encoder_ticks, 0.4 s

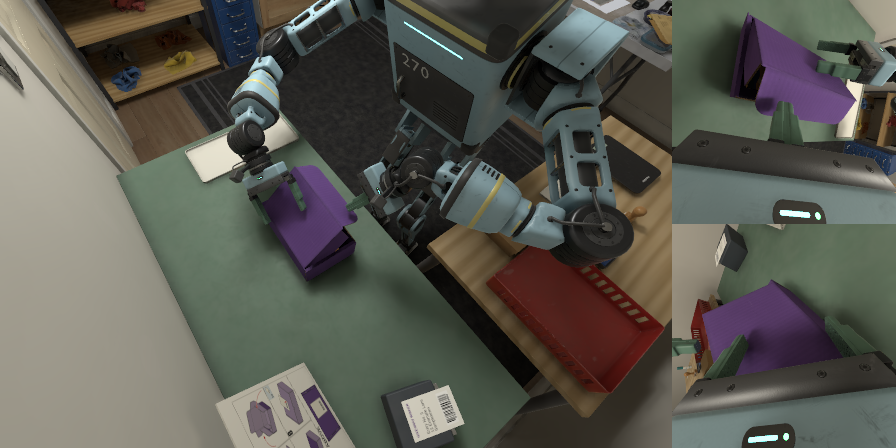R joints 81 26 -69 74 103 -50 -13, 585 -22 128, 11 78 -61, 67 -51 -54, 108. L joints 96 50 -88 128 53 -57 84, 461 104 190, 43 -44 -79, -12 -90 43, 0. Torso joints 443. Base. Camera 789 378 857, -35 -34 -87, -75 66 4
2967,2348,1257,2889,3215,1480,1902,108,3144,2619,1042,3500,2648,1402,3000,0,443,0,0,2048

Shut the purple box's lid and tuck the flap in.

2957,2329,1256,2843,3228,1483,1965,108,3080,2438,1029,3523,2389,1254,3210,0,443,0,0,2048
